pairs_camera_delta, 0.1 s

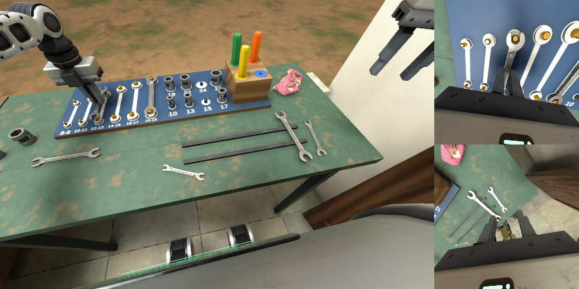R 339 -144 312, 0 57 82, 95 26 -18, 43. L -381 -143 516, 0 57 82, 98 -17 12, 10. Base. Head -12 55. Camera 388, 0 -57 -82

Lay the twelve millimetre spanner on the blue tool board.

R: position x=+0 y=+0 z=+0 | L: position x=+0 y=+4 z=+6 rotation rx=+0.0 ry=-0.1 rz=-0.1 grip=-10 | base forward=+0 left=+0 turn_left=+0.0
